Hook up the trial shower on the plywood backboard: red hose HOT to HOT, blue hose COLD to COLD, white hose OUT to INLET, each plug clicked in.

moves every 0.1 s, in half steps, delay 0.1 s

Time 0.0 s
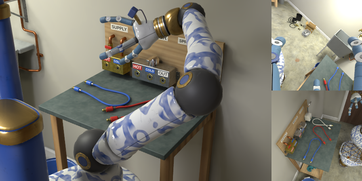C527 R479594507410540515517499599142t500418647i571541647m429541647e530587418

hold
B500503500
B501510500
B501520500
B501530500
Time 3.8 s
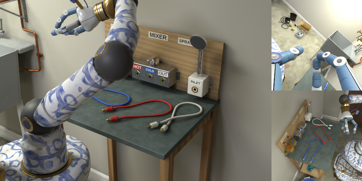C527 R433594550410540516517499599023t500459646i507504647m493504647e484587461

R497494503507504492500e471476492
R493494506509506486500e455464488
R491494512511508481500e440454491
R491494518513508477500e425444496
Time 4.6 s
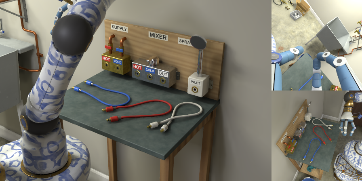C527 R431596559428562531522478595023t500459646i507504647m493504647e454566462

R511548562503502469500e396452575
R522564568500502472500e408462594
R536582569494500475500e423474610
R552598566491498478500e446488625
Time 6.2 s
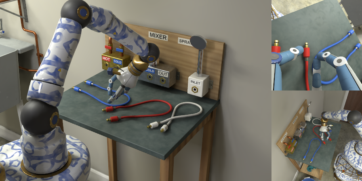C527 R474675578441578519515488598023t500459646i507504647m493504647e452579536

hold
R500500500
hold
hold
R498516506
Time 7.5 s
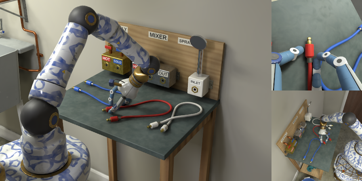C527 R473686581440578518514489598023t500459646i507504647m493504647e455585541

Rt500504500i496498500m504498500
hold
Ri495497500m505497500
Rt500504500i494497499m506497499
Rt500504500
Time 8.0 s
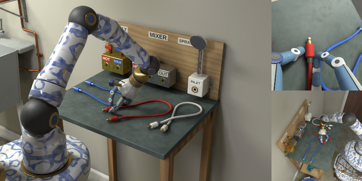C527 R473687581440578518514489598018t500463646i506502649m494502649e455585541

Rt500504500
Rt500504500i494498498m506498498
Rt500504500
Rt500505500
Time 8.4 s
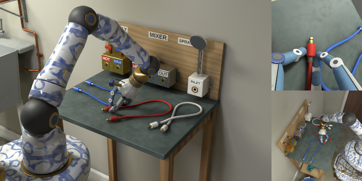C527 R473687581440578518514488598014t500467646i507501649m494501649e455585541

Rt500502500
Rt500514495i476489483m523489484
Rt500528487i462480464m537480465
Rt500530485i460479459m540480459
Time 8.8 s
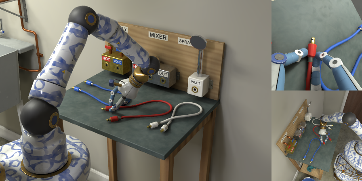C527 R473687581440578518514488598010t500471646i505500648m495499648e455585541

Rt500526488i463482465m537483465
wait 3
R500500500
hold
hold
R500502500
hold
Rt500527487i461481462m538482463
Rt500530484i459479456m541480456
Rt500533482i456478450m543479451
Rt500535480i455478446m544479447
hold
R501488503i456478447
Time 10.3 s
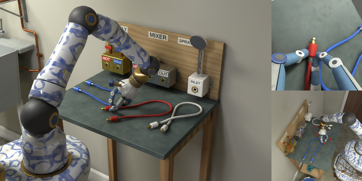C527 R473687581440578518514488598009t500472645i505500648m496499648e455585541

R504466506
R505450508502506501500t500532483i457478451m543479452
R506448507502520505500t500527487i461481461m538482461
R506456507501532509500t500524489i463482465m536483466
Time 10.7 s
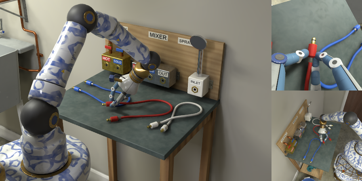C527 R474679582441578521518488598009t500472645i505500648m496499648e454581538

R506462507503536510500t500528486i460480459m539481459
R506466507504536508500t500531484i458479453m542480454e487478476
R508470507504536508500t500534480i455477446m544478447
R508474507504536506500
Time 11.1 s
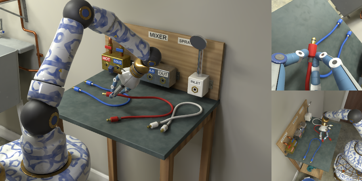C527 R476671584444574538544488589009t500472645i505500648m496499648e452576532

R507476509504536506500t500534481i456477447
R505478510504536506500
R506480513505536504500
R506482513505536504500t500532483i457478451m543479452
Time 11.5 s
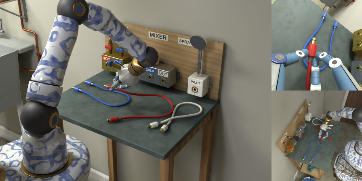C527 R477667587453570554566488574009t500472645i505500648m496499648e448571526

R506486513503536503500t500527487i461481461m538482461
R505488515503536503500t500524489i463482465m536483466
R505490517504536501500
R504494518502536501500t500526488i462481462m538482463
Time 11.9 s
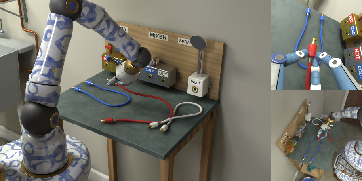C527 R479664591468568566584488553009t500472645i505500648m495499648e444567521

R505496517502536501500t500530485i459479456m541480456
R504498518502536501500t500533482i457478450m543479450
R504500518500536500500t500534480i456477446m544479447
R504500518498538499500i456477447
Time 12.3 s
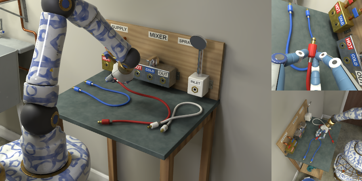C527 R481663595486567573595488529009t500472645i505500648m496499648e439564517

R504500518498538499500t500534481
R504502518498536499500
R504502518498536499500e475496499
R504502518497538501500
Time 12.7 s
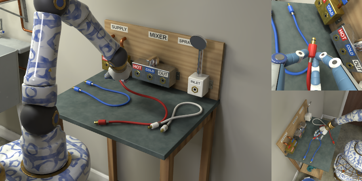C527 R482664599507568573599488502009t500472645i505500648m496499648e435563515

R503502520496538500500
R503504520496536500500
R502508522496536500500
R502510522493536502500
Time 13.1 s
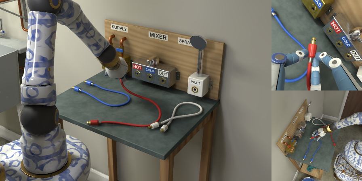C527 R484665603525570567596488476009t500472645i505500648m496499648e430563518

R505510521493536502500
R505510521495536502500
R504512523494536504500
R506514524494536504500
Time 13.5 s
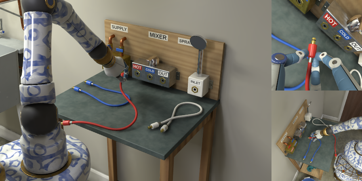C527 R485668607540574554587488452009t500472645i505500648m496499648e424567525

R510516525494536504500t500529485i459479456m541480457
R509518529494536504500t500526488i462481462m538482463e506526543
R514518533494534504500t500524489i463482465m536483466e520528544
R518516532496528505500e524528539
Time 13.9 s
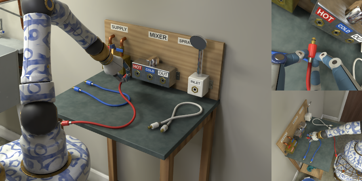C527 R487672612550578538571488431009t500472645i505500648m495499648e425572535

R516514532e524524532
R513508522500504500500e518516521
R507504509t500526488i462481462m538482463e507508509
R501500503500500500500t500530485i459479456m541480457e501502503
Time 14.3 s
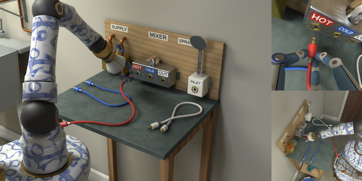C527 R490674618553579532564488424009t500472645i505500648m495499648e428576539

Rt500533482i457478450m543479450
Rt500534480i456477446m544479447
Rt500534481i456477447
R502500505500502500500
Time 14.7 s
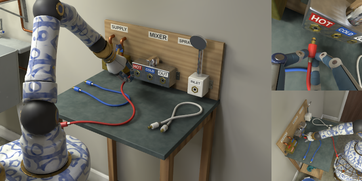C527 R491674618552579532564488425009t500472645i505500648m496499648e428576539

R506502517499508502500
R511502523497510501500
R511500521t500532483i457478451m543479452e521512512
R510498514t500532482i457478450m543479450
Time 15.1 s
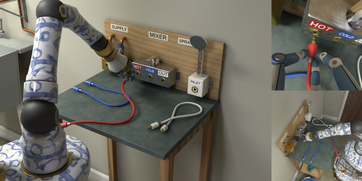C527 R492675622553580528561487422009t500472645i505500648m496499648e431579542

R509498510t500534481i456477447m544479448
R505500508m544479447
R505498508
R505498508
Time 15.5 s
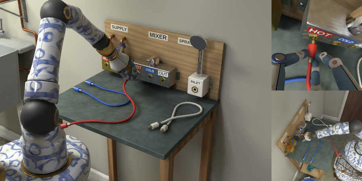C527 R494675624554580528561487422009t500472645i505500648m496499648e433580543

R505500508
R504500506
hold
hold
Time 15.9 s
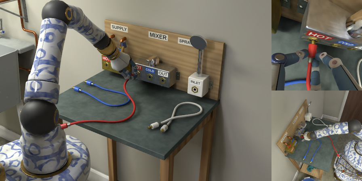C527 R495675625553580528561487422009t500472645i505500648m496499648e434580544

R507500509
R512500515
R515502518
R517502517
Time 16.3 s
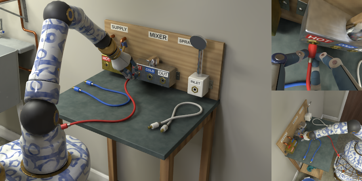C527 R496675626553580528561487422008t500473644i504500648m495499648e435582545

R518502520i456477447e521512508
R520502520e523512506
R518504515
hold
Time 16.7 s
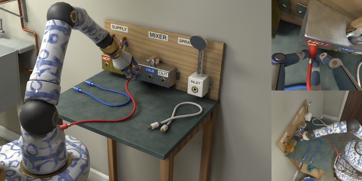C527 R496675628553580528562487422008t500474644i503501648m494500648e438583545

Rt500532482
hold
R515504512
R505502504
R498500495
R496500494
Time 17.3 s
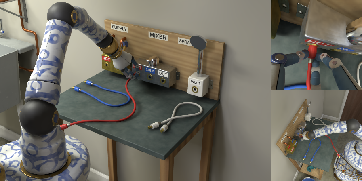C527 R496675627553580529562487422008t500473644i504501648m495500648e437582545

hold
R500498496
Rm544478447
R500498496500500500500t500515493i466483467m534484467
Rt500486501i499501497m502502497
